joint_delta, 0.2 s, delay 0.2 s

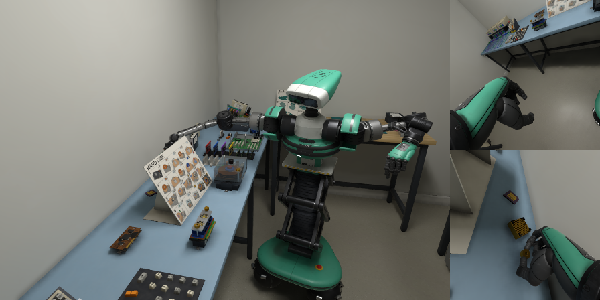R joints 105 89 -114 52 121 -43 -34, 423 -744 12, 0 0 -100, 97 -25 0, 8, tips 18 30 106, 18 62 108, 6 44 64, -10 41 57, -21 41 52. L joints 82 121 -55 124 124 -68 -24, 331 403 224, -1 0 -100, -87 50 1, 21, tips 15 -22 125, 15 -72 126, 7 -43 74, -10 -40 66, -21 -39 60. Torso joints 232. Base. Camera 1579 323 762, -81 -46 -37, -48 88 -2

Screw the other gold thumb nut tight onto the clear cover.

R609693569730368354433492t499503498i501495497m500501498r500501499l500501499 L499499498500499502499499t500500500i500500500m500500500r500500500l500500500 T501 B500500500
